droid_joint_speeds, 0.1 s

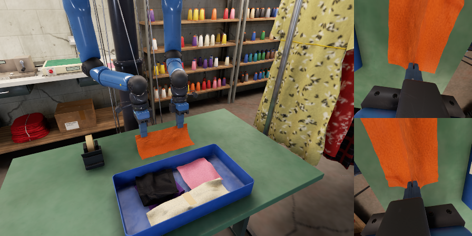R joints -26 -3 97 -1 -91 -63, 392 -69 65, 5 0 -100, 100 -2 5, 2. L joints -19 -6 99 0 -91 -71, 394 109 66, 5 -1 -100, -100 1 -5, 2. Torso joints 806. Base. Camera 1112 -232 548, -79 36 -49, 42 91 -1

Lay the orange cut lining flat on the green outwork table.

[0.00, 0.00, 0.23, 0.00, -0.22, -0.01, 0.97, -0.01, -0.05, 0.30, -0.01, -0.20, 0.02, 0.97, 0.000, 0.000, 0.000, 0.00]
